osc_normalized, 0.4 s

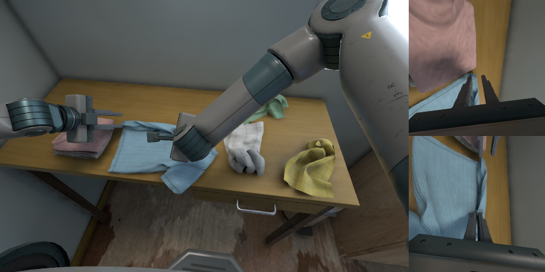R 532 157 872, 60 35 -72, 79 -12 60, 5. L 546 364 898, 65 -25 -72, 76 9 65, 28. Base. Head 7 53. Camera 128 12 1414, 60 7 -80, 12 -99 0

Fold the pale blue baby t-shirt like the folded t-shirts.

[-0.001, -0.001, 0.001, 0.000, 0.000, 0.000, 1.00, 0.086, -0.051, 0.108, 0.005, 0.387, -0.065, 0.62, 0.000, 0.000, 0.000, 0.000, 0.000]
